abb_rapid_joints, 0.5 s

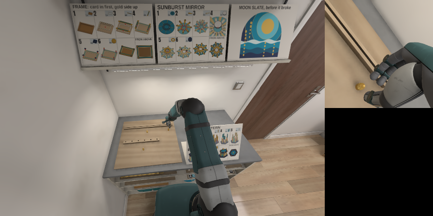R joints -10 55 89 10 -7, 654 117 902, -18 -11 -98, 94 27 -20, 21, tips 15 28 125, 24 64 125, 6 65 126. Torso joints 748. Base. Camera 23 174 1706, 74 1 -68, 1 -100 0
MoveAbsJ [-10.1,55.0,89.4,10.1,-7.0], vmax, fine, tool0;
g_MoveTo 21.3;
Set_thumb [15.4,28.5,124.7];
Set_index [23.6,64.4,125.4];
Set_middle [6.5,65.1,125.5];
Set_torso [748.0];
Set_base [0.0,0.0,0.0];

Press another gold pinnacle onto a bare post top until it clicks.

MoveAbsJ [-10.4,55.9,88.8,9.8,-6.7], vmax, fine, tool0;
g_MoveTo 21.1;
Set_thumb [15.5,28.4,124.7];
Set_index [23.6,63.7,125.3];
Set_middle [6.4,64.4,125.5];
